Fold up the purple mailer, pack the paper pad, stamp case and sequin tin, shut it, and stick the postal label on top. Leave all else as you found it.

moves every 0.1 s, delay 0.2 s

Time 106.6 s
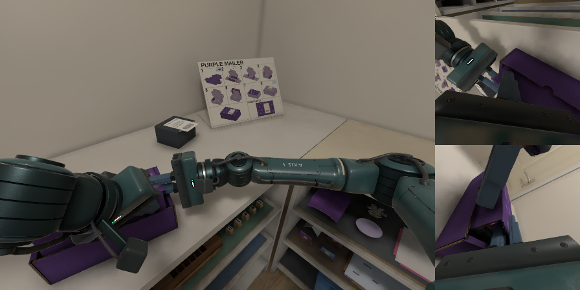C531 R457574325402513485484405525008e584561318 L469572313521578559421550463000e396496256

L474481513486499498500
L472496520490500499500
L470504524492499500500
L471507522493499500500
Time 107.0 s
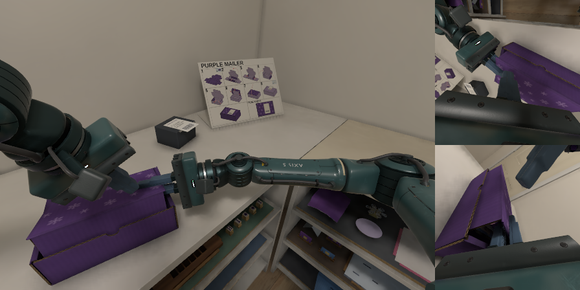C531 R457574325402513485483405525008e585562318 L461561315524587542424544452000e389498248

L484516510495499500500
R500504499499499499510 L497524498
R500504499499499499509 L503518495
L502506498501500500500
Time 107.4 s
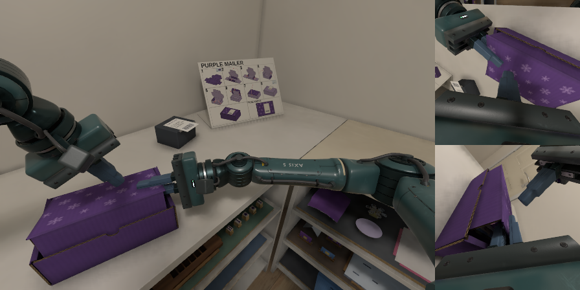C531 R457574325402513485483405525009e585562318 L452566322524591535425540447000e385505251

R500501499
R500501499500500500497
hold
R503501499500500499500
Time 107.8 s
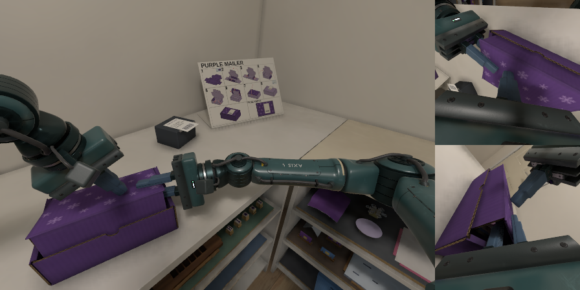C531 R457575325402514484483405525018e584562318 L452569321523591535425540447000e385506252

R516499501499501497500
R530496505498503494500
R537493507497504493500
R538492506497504492503 L500501500e502497499
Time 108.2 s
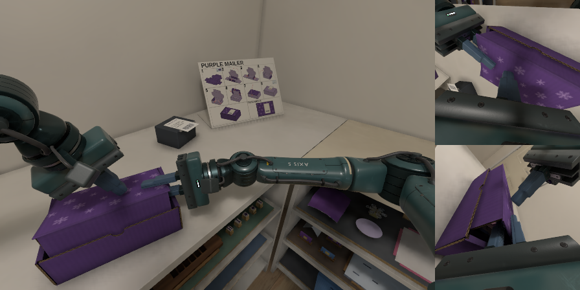C531 R461575325402516486480406527015e587560318 L452569321523591535425540447000e385506251

R540491507497504489500 L500506499
R540489509496504487500e526461481 L501511497
R535487512497504486500e517461484 L502516497
R530487514499503485500 L501517497
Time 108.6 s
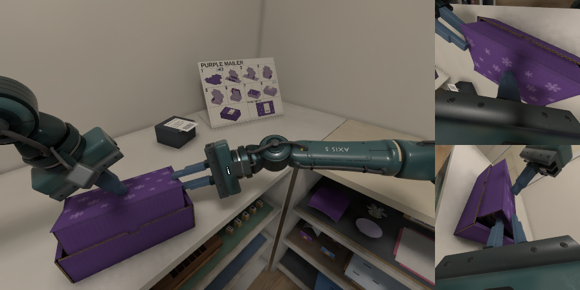C531 R478571328405530491469410532018e600547311 L453570320524590536425540448000e385505251

R524487516500503484500 L500515498
R520486518501503484500 L500513499
R518485518502502484500 L500512500
R516487517502502485500 L500510500
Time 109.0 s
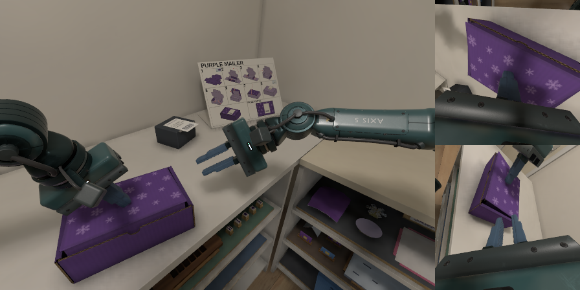C531 R491566335414550495451420535018e606533305 L453576319524590535425540447000e385507253

R510492511501502491500 L500506500
hold
R500500500
hold
